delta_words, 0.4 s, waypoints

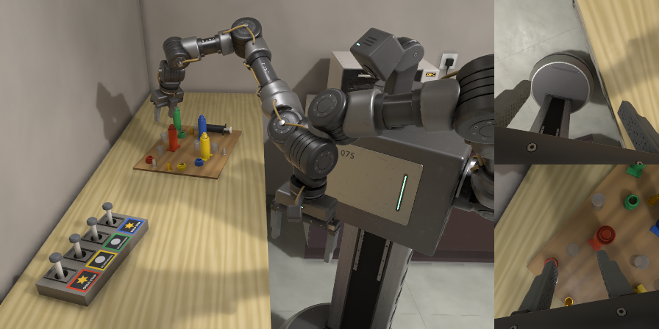R -307 564 1359, -27 92 29, 73 0 68, 50. L 118 529 610, 0 100 0, -81 0 58, 110. Base. Camera 742, 1 49 87, 100 -1 0

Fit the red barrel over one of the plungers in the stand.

R right 12 down 25 away 58 cw 6 L right 0 B500500500
